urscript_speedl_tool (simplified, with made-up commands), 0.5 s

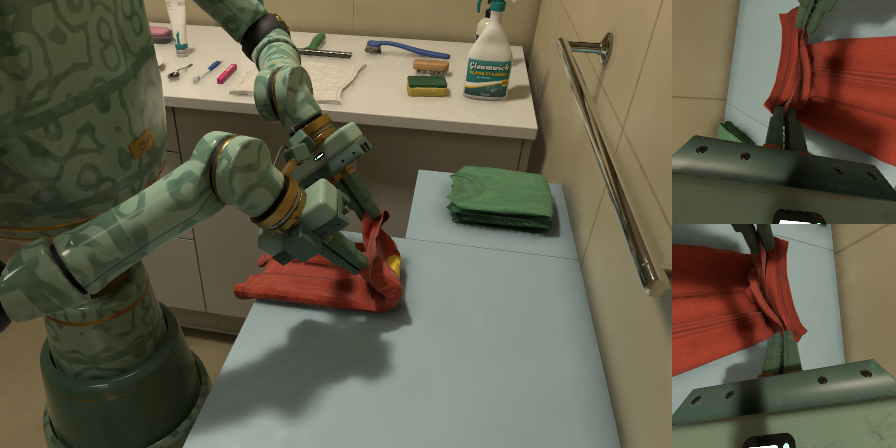R 27 455 588, 68 72 13, 73 -67 -14, 2. L 49 453 704, 58 72 -38, -73 67 13, 4. Base. Camera 539, 0 56 83, 100 0 0

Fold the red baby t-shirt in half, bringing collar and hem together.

right: speedl(in_tool([0.000, 0.000, 0.001, 0.00, 0.00, 0.00]), a=5)
right: rq_move(255)
left: speedl(in_tool([0.000, 0.000, 0.001, 0.00, 0.00, 0.00]), a=5)
left: rq_move(255)
set_base([-0.072, 0.000, 0.000])
